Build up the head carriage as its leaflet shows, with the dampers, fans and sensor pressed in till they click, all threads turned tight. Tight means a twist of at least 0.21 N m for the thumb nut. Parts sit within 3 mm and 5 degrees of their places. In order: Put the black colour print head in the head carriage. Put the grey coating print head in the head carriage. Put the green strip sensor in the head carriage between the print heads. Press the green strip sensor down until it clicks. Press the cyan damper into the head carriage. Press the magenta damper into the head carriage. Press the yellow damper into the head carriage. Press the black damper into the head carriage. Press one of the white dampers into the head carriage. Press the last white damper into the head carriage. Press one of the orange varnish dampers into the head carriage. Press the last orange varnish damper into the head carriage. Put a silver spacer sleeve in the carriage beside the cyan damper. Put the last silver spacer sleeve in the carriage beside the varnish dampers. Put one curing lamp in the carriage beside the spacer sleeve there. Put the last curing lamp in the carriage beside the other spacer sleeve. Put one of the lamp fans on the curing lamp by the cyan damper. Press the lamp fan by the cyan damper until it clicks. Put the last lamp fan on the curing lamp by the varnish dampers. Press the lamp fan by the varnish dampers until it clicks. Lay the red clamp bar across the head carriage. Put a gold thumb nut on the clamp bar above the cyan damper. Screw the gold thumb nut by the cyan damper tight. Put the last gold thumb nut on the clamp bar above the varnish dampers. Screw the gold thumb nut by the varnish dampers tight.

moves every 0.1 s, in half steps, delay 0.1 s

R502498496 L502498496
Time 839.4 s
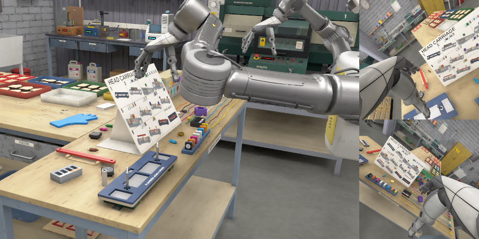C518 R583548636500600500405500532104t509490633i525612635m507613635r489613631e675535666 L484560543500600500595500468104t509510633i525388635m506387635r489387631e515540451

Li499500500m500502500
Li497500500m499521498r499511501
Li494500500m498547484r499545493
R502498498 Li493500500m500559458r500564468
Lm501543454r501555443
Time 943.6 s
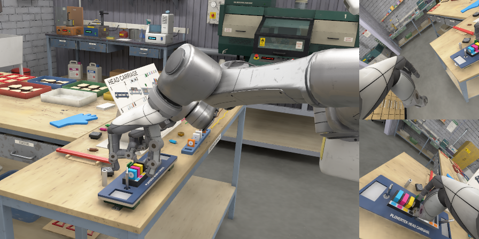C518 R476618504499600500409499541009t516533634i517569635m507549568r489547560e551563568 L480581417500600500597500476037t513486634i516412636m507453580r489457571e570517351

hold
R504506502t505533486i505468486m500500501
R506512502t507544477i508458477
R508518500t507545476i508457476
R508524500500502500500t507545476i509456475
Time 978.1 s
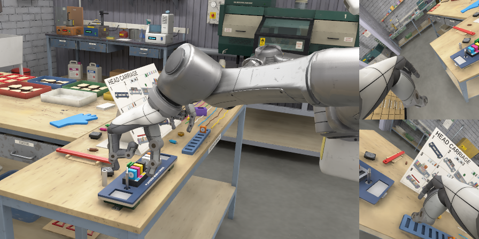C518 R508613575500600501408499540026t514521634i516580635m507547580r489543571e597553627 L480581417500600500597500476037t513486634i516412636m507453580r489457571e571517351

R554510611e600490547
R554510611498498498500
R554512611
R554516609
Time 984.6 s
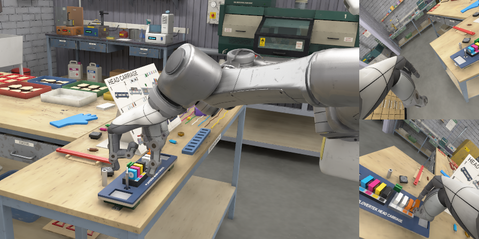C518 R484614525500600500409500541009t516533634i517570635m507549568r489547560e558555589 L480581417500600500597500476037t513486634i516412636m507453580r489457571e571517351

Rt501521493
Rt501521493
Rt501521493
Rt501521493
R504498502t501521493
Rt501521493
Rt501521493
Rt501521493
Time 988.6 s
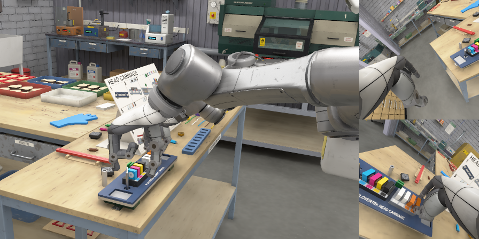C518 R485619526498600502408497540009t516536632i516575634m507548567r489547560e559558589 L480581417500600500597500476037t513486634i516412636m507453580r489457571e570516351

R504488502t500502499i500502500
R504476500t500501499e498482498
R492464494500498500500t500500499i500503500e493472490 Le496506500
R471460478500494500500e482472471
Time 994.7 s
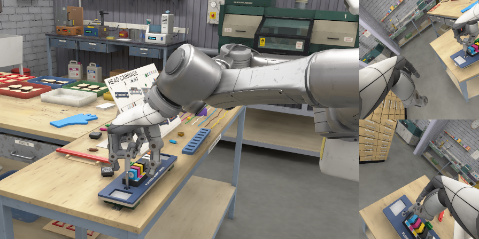C518 R468603483497600500400497500003t516536634i517564635m507548568r489547561e547548557 L480581417500600500597500476037t513486634i516412636m507453580r489457571e570517351

R504510500
R502510502
R502510502
R504508502
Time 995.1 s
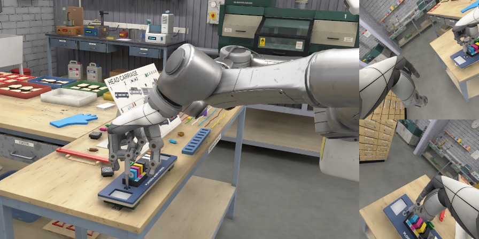C518 R468605483496600500400496500003t516536634i517564635m507548568r489547561e547549557 L480581417500600500597500476037t513486634i516412636m507453580r489457571e570517351

R504508500
R504508500
R502510500
R502510500
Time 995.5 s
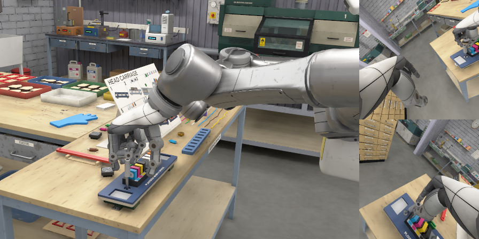C518 R468608483497600500400497500003t516536634i517564635m507548568r489547561e547551557 L480581417500600500597500476037t513486634i516412636m507453580r489457571e570517351

R504508500
R504508502
R504508502
R502510500
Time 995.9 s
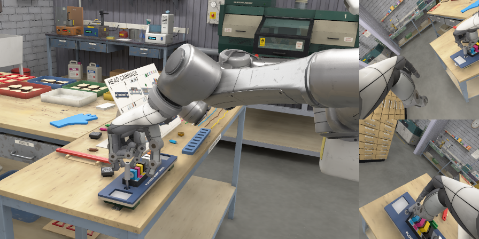C518 R468610483496600500400496500003t516536634i517564635m507548568r489547561e547553557 L480581417500600500597500476037t513486634i516412636m507453580r489457571e570517351

R502510500
R504510500
R504508502
R504508502e496500492
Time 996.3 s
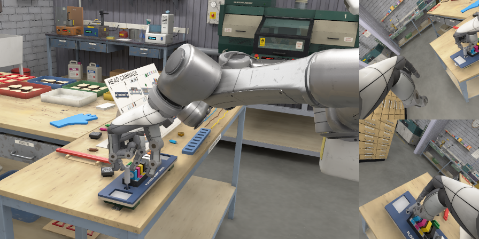C518 R468613483497600500400497500003t516536634i517564635m507548568r489547561e547554557 L480581417500600500597500476037t513486634i516412636m507453580r489457571e570517351

R502508502
R502508500
R504510500
R504510500
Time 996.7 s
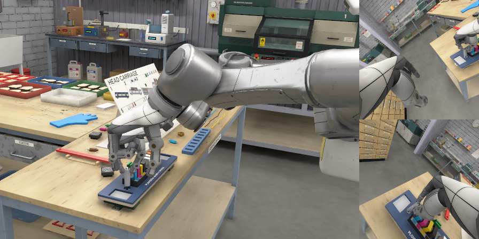C518 R468615483496600500400496500003t516536634i517564635m507548568r489547561e547555557 L480581417500600500597500476037t513486634i516412636m507453580r489457571e570517351

R504510502
R504508502
R504508500
R502508500
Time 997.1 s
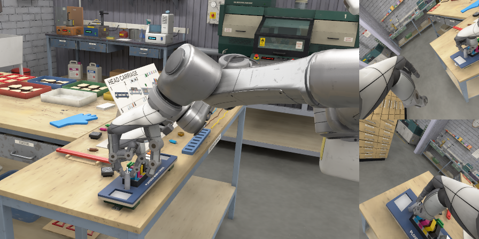C518 R468617483496600500400496500003t516536633i517564635m507548568r489547561e547556556 L480581417500600500597500476037t513486634i516412636m507453580r489457571e570517351

hold
hold
R504500502t502507499i501492498
Rt502506499i501493498
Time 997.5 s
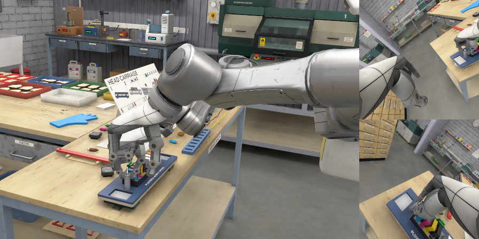C518 R468618483496600500400496500003t516536633i517564635m507548568r489547561e547557556 L480581417500600500597500476037t513486634i516412636m507453580r489457571e570517351

Rt502504499i501495498
R502498500t500501499i500498499
Rt500499500i500501500
hold
Rt500499500i500501500
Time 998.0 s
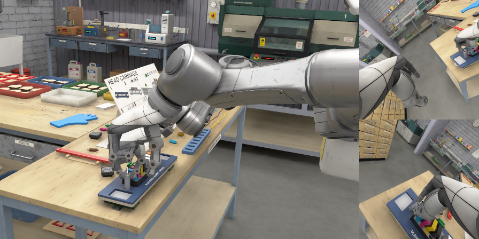C518 R468618483497600500400497500005t516535634i517565635m507549569r489547561e547557556 L480581417500600500597500476037t513486634i516412636m507453580r489457571e570517351

Ri500501500
R504496502t499497500i499503500
R504486502t499496500i499504500
R504472500i499505500m500500502r500499503
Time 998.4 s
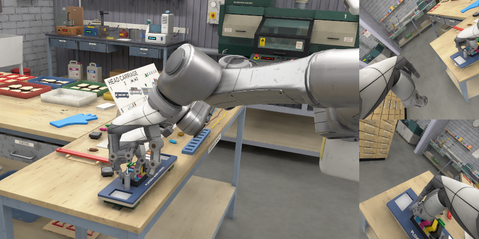C518 R468618483497600500400497500007t516534634i517566635m507549569r489547561e547557556 L480581417500600500597500476037t513486634i516412636m507453580r489457571e570517351

R502460500m500498504r500499505
R502450500m500499504r500499506
R502440502t500499500i500501500m500499507r500499506
R504436502502500500500r500499505e500458498
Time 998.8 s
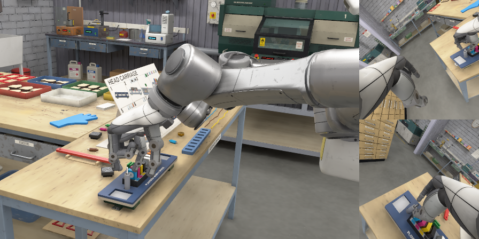C518 R468610483496600500400496500012t515531634i516571635m507547572r489545566e547551557 L480581417500600500597500476037t513486634i516412636m507453580r489457571e570517351

R504446500m500501504r500498504e500460494
R504460500m500500502
R502478500m500500502
Rm500500502
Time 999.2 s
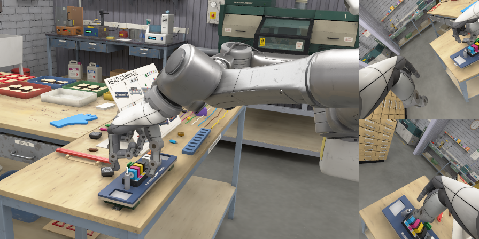C518 R468600483496600501400496500013t515530634i516572635m507547577r489543571e548545557 L480581417500600500597500476037t513486634i516412636m507453580r489457571e570517351

Rm500500502
hold
hold
B501495505
B504487513
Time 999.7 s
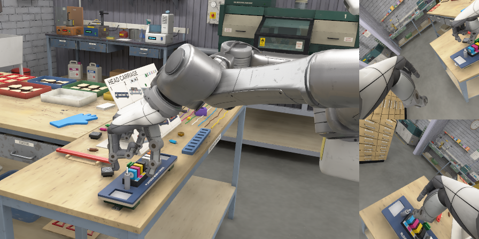C518 R468600483496600501400496500013t515530634i516572635m507547580r489543571e547545557 L480581417500600500597500476037t513486634i516412636m507453580r489457571e571517351

B507477523
B510467531
B512458540
B515451548
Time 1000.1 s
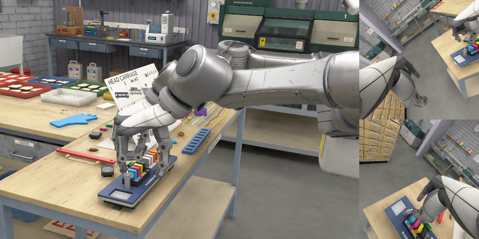C518 R470600481496600501400497493013t515530634i516572635m507547580r489543571e543545563 L487581417500600500599500483037t513486634i516412636m507453580r489457571e585517360

B517446554
B519441559
B521436563
B522433566
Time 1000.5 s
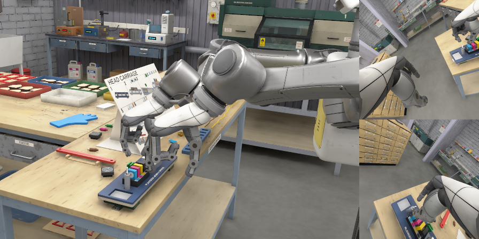C518 R476600479496600500403497477013t515530634i516572635m507547580r489543571e535545571 L503581418500600500600500499037t513486634i516412636m507453580r489457571e609517378

B522432567
B522433566
B522435565
B520438562
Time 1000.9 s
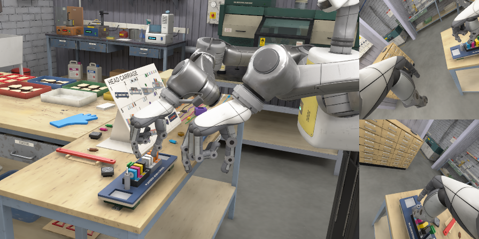C518 R483599478496600499409496458013t515530634i516572635m507547580r489543571e523545579 L521580424500600500598500518037t513486634i516412636m507453580r489457571e633517404

B518443557
B516449550
B514456543
B511463536
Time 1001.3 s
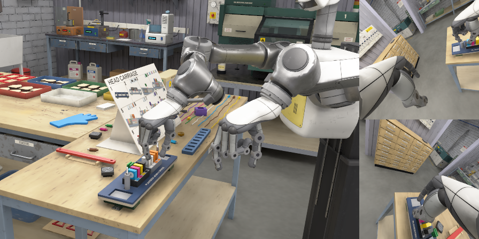C518 R489599478497600499417496444013t515530634i516572635m507547580r489543571e513545583 L535580430500600500594500534037t513486634i516412636m507453580r489457571e648517428

B508472528
B505482519
B503492508
hold
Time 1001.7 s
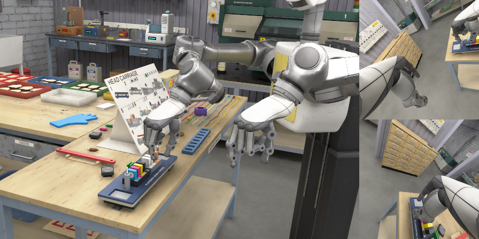C518 R492600478497600498421496438013t515530634i516572635m507547580r489543571e509545584 L541580434500600500591500541037t513486634i516412636m507453580r489457571e654517438

hold
hold
hold
R502478506t500498500i500502500
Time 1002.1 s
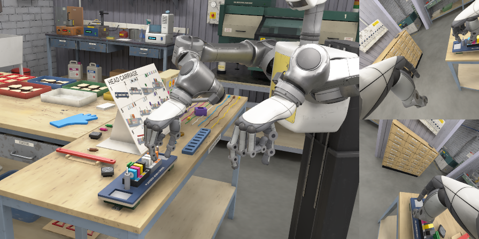C518 R491600477497600499421497438013t515530634i516572635m507547580r489543571e508545585 L541581433500600500591500541037t513486634i516412636m507453580r489457571e653517437

R501462510t499494500i500505500
R500446534t499491500i500508500
R499440564502498500500t498490500i499510500
R495446598502496500500t498489500i499511500e465466588
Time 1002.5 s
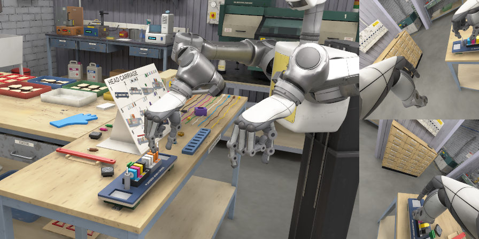C518 R491592482496600498421496438023t514523634i517578635m507547580r489543571e505539592 L541581433500600500591500541037t513486634i516412636m507453580r489457571e653517437

R494458620502494500500e464466608
R493464632502492500500t499496500i500504500
R493468634504490500500
R493470632506490502500
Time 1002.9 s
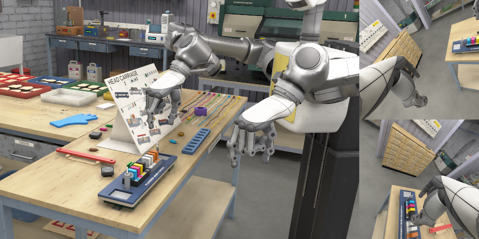C518 R490583506495600499425495434036t513515634i516587635m507547580r489543571e499534617 L541581434500600500591500541037t513486634i516412636m507453580r489457571e653517437

R493470632506490502500e493478624
R495470632506488500500e503476626
R495470632506488500500e513476629
R493472632506490500500
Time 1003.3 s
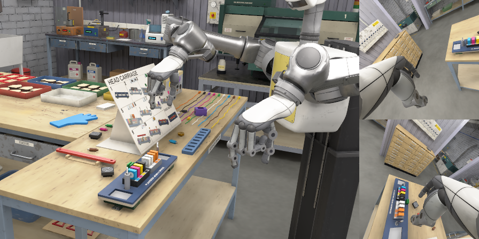C518 R488577533493600501430496428036t513515634i516587635m507547580r489543571e499530644 L541581434500600500591500541037t513486634i516412636m507453580r489457571e653517437

R493472632504490500500
R493476634504490502500
R493476634504490502500 L502498502
R493478636506488500500e565482626
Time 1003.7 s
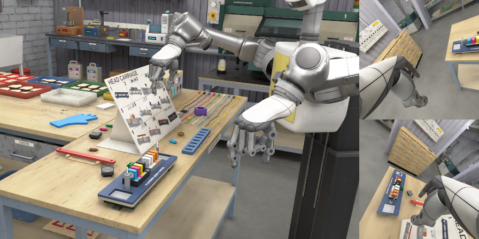C518 R487572560491600503436496423036t513515634i516587635m507547580r489543571e508528672 L541581434500600500591500541037t513486634i516412636m507453580r489457571e653517437

R495480634506488500500e576482620
R495482634504490502500e586486615
R493484634504490502500
R493486636504490502500
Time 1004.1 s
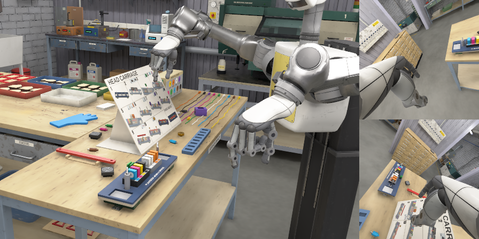C518 R485568588489599504442497418036t513515634i516587635m507547580r489543571e526525696 L541581434500600500591500541037t513486634i516412636m507453580r489457571e653517437

R493488634504490502500
R493490634504490502500
R493492634504490502500
R493494632504490502500
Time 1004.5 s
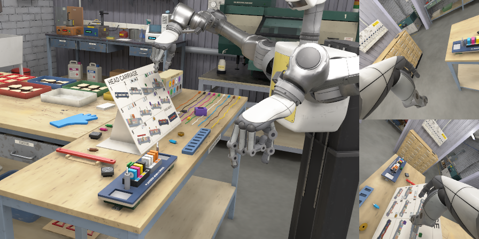C518 R484565615486599506449498414036t513515634i516587635m507547580r489543571e549523713 L541581434500600500591500541037t513486634i516412636m507453580r489457571e653517437

R493494632504490502500
R493496632504488502500
R493498632504488502500
R493498634504490504500
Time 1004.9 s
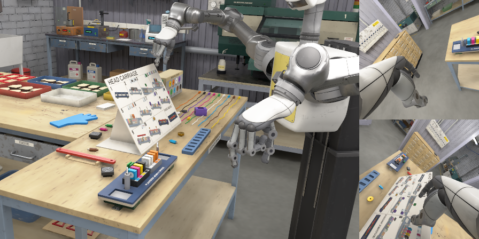C518 R482565643483598506456498410036t513515634i516587635m507547580r489543571e568521720 L541581434500600500591500541037t513486634i516412636m507453580r489457571e653517437

R495500634504490504500
R495500632504490502500
R493500632504490502500
R493510630504490502500
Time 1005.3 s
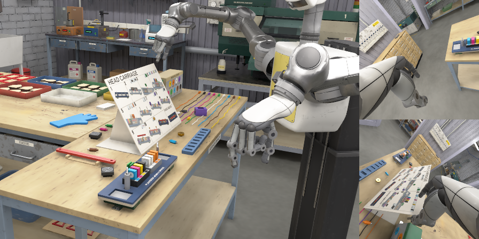C518 R481565671480598506463498407036t513515634i516587635m507547580r489543571e579520722 L541581434500600500591500541037t513486634i516412636m507453580r489457571e653517437

R494526622504488504500
R495562596504488504500
R497598562504490504500
R500622530504490502500
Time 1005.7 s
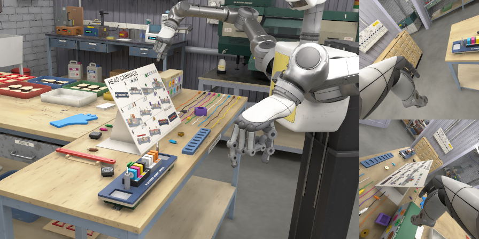C518 R479574694477597505471498404036t513515634i516587635m507547580r489543571e581520722 L541580434500600500591500541037t513486634i516412636m507453580r489457571e653517437

R502628508504492502500
R504630500504494502500
R504628498502496502500
R504620498
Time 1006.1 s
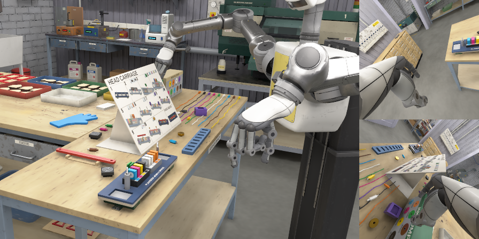C518 R479601696476597506476500403036t513515634i516587635m507547580r489543571e575524722 L541581434500600500591500541037t513486634i516412636m507453580r489457571e653517437

R502608498
R502582500502500502500
R502554500
R504526500
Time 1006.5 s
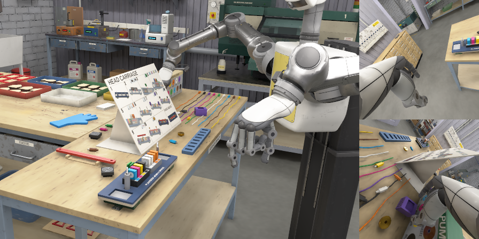C518 R479622696475597506477500403036t513515634i516587635m507547580r489543571e568529722 L541580434500600500591500541037t513486634i516412636m507453580r489457571e653517437

hold
hold
hold
hold
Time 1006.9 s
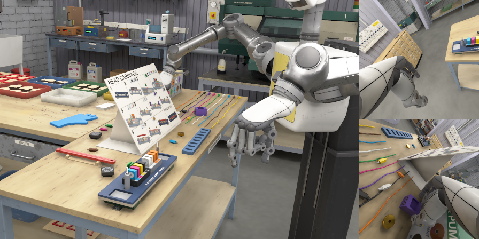C518 R479624696475597506476500403036t513515634i516587635m507547580r489543571e568529722 L541581434500600500591500541037t513486634i516412636m507453580r489457571e653517437

hold
R502498498
R500498496
hold
R502498498
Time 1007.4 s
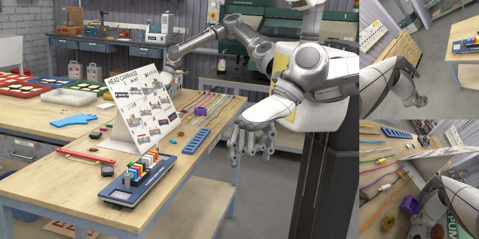C518 R479624695475597506476500403036t513515634i516587635m507547580r489543571e568529722 L541581434500600500591500541037t513486634i516412636m507453580r489457571e653517437

Re496496498
hold
R500504498t501504500i501496500
R502522498t501506500i500495500
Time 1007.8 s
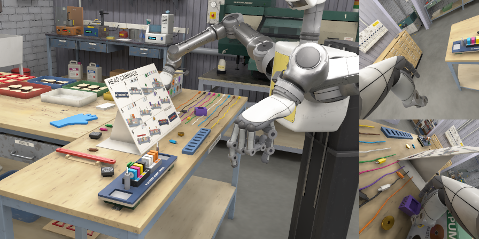C518 R479625695475597506476500403035t513515634i516586636m507547580r489543571e567529722 L541581434500600500591500541037t513486634i516412636m507453580r489457571e653517437

R502530498i500495500
R502532500i500495500
R502522500t500502500i500495500
Rt500502500i500495500
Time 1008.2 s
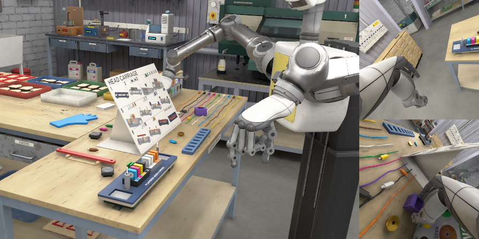C518 R479631695475597506476500403026t514521634i516580636m507547580r489543571e565531722 L541581434500600500591500541037t513486634i516412636m507453580r489457571e653517437

R502500500t501503500i500495500
Rt501503500i500494500
Rt501504500i500499500
Ri500495499
Rt501513497i502486496m500500498r500501498
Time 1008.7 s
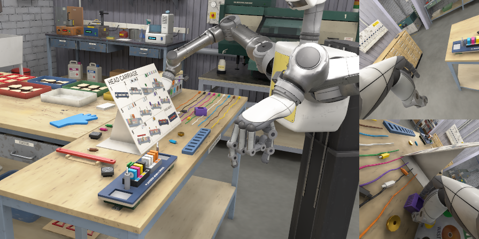C518 R479631695475597506476500403022t514523634i516576636m507547580r489543571e565531722 L541580434500600500591500541037t513486634i516412636m507453580r489457571e653517437

Rt501522495i503476493m500500496r500500497
Rt502525493i504474492r500500497
Rt502525493m500500497r500500497
Rt502526493m500500497r500500497
R504492498t502526493m500500497r500500497
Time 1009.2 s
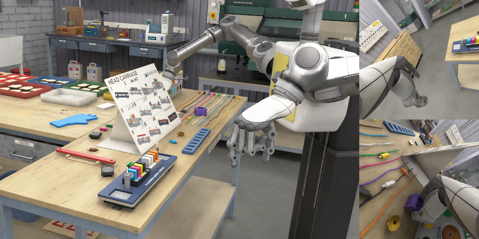C518 R479631695475597506476500403020t514524634i517574635m507547575r489544567e565531722 L541581434500600500591500541037t513486634i516412636m507453580r489457571e653517437

R504482496t502526493m500500497r500501497
R511476491500506500500t502525493m500500497r500501497
R519478479500516500500t502526493m500500497r500501497
R526486471500522500500t502526493m500500497r500501497
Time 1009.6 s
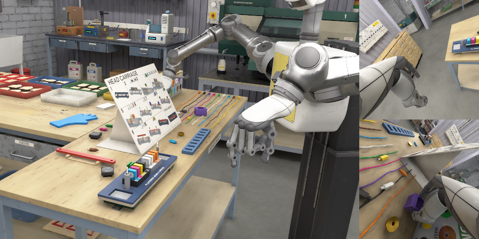C518 R480628694475597507473500404020t514524634i517574635m507547571r489544563e568529722 L541581434500600500591500541037t513486634i516412636m507453580r489457571e653517437

R528496469500522500500t502525493m500501497
R521506475500516500500t502525493r500501499
R513512485t503525493r500501499
R506510494t503525493m500501499
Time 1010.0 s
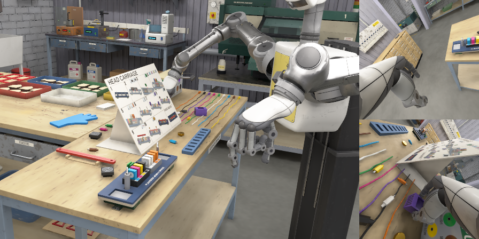C518 R485629688477597510461500408021t514524634i517574635m507548568r489546561e572527723 L541580434500600500591500541037t513486634i516412636m507453580r489457571e653517437

Rt503525493
R502500500t503525493
Rt503525493
Rt503525493
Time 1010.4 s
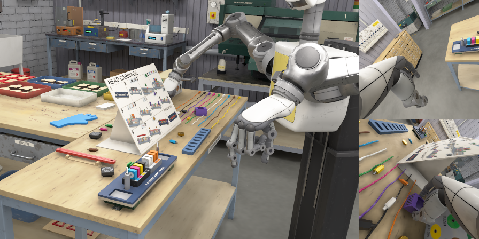C518 R485630688477597510461500408021t514524634i517574635m507549567r489546560e572528723 L541580434500600500591500541037t513486634i516412636m507453580r489457571e653517437

Rt503525493
Rt503525493
R502498500t503525493
R502502500t503525493
R502506500t503525493
R502506500500502500500t503525493
R502504500t503525493
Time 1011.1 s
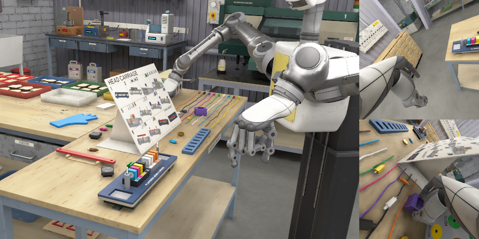C518 R485631688477597510461500408021t514524634i517574635m507549567r489546560e571528723 L541581434500600500591500541037t513486634i516412636m507453580r489457571e653517437

Rt503525493
Rt503525493
R502502500t503525493
R502498500t503525493
Rt503525493
Rt504525493
Rt504526493
Rt504526493
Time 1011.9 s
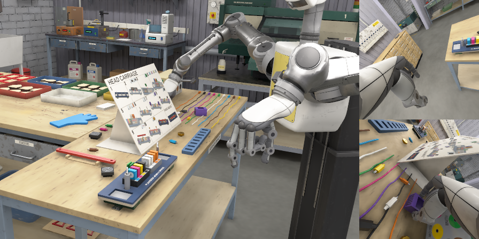C518 R485631688477597510460500408021t514524634i517574635m507549567r489546560e571528723 L541581434500600500591500541037t513486634i516412636m507453580r489457571e653517437

Rt504525493
Rt503524494i502476493
Rt502512498i501488498
Rt500499500i501500500
Ri501500500
Ri501501500
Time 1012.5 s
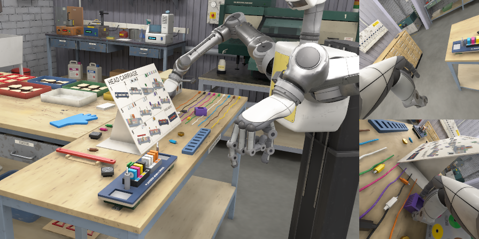C518 R485631688477597510460500408023t514522634i517575636m507549567r489546560e571528723 L541581434500600500591500541037t513486634i516412636m507453580r489457571e653517437

Rt500500499i500501500
Rt500499500i500502500
Rt499496500i500506500m500500501r500500501
Rt499494500i499507500m500499506r500498505
Rt499497500m500498508r500497507
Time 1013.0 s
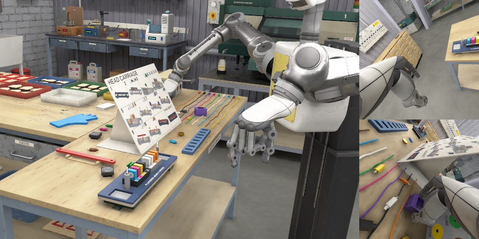C518 R485631688477597510460500408030t513519634i517581636m507548569r489546561e571528723 L541581434500600500591500541037t513486634i516412636m507453580r489457571e653517437

Rm500498508r500497507
Rm500500506r500499506
Rt500501500m500500505r500500504
hold
